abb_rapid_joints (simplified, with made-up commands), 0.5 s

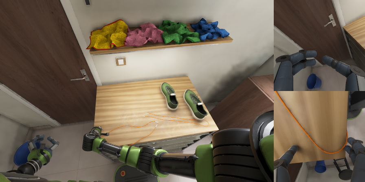R joints -64 19 65 -40 -69 -101, 370 228 891, 3 4 -100, -100 7 -2, 126, tips 0 -68 144, 12 79 142, -12 74 143. L joints 75 -19 128 54 -109 -11, 351 460 1129, 92 24 -31, 0 -79 -62, 13, tips 0 16 129, 12 -15 131, -12 -15 131. Torso joints 789. Base. Camera 103 -9 1787, 59 -9 -80, -15 -99 0
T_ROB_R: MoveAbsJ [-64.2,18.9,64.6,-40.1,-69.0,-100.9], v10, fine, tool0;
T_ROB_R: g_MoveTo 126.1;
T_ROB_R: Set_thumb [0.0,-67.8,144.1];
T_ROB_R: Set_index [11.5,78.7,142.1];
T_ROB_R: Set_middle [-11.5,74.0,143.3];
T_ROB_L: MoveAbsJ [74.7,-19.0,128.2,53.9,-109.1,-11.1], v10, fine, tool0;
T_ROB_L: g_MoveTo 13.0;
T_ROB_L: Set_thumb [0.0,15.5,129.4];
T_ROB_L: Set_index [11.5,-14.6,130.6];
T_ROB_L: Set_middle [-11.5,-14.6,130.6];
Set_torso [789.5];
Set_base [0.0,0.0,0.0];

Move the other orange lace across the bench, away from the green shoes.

T_ROB_R: MoveAbsJ [-63.5,16.7,72.8,-38.7,-74.3,-104.5], v80, fine, tool0;
T_ROB_R: g_MoveTo 68.3;
T_ROB_R: Set_thumb [0.0,-38.0,146.1];
T_ROB_R: Set_index [11.5,48.1,148.9];
T_ROB_R: Set_middle [-11.5,46.2,148.2];
T_ROB_L: MoveAbsJ [61.8,-19.8,127.2,50.0,-110.5,1.5], v150, fine, tool0;
T_ROB_L: g_MoveTo 13.4;
T_ROB_L: Set_thumb [0.0,15.7,129.5];
T_ROB_L: Set_index [11.5,-14.9,130.7];
T_ROB_L: Set_middle [-11.5,-14.9,130.7];
Set_base [0.2,-0.1,0.0];
